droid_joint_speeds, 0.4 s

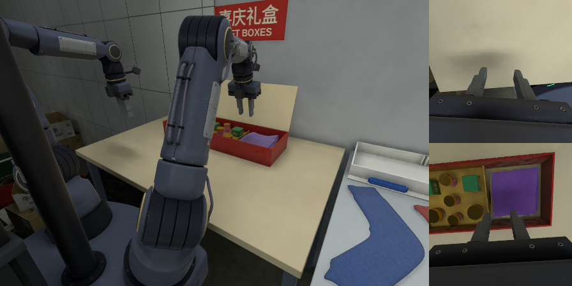R joints -32 37 -30 66 -7 70 17, 595 -164 175, 24 -3 -97, -15 -99 0, 34. L joints -62 5 -60 99 -15 75 -14, 399 259 179, 8 -3 -100, -33 -94 0, 46. Torso joints 363. Base. Camera -175 -413 433, 80 41 -44, 44 -90 -3

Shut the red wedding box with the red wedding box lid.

[-0.04, 0.02, -0.01, -0.04, -0.03, -0.05, 0.04, 0.67, 0.00, 0.00, 0.00, 0.00, 0.00, 0.00, 0.00, 0.58, 0.000, 0.000, 0.000, 0.000]
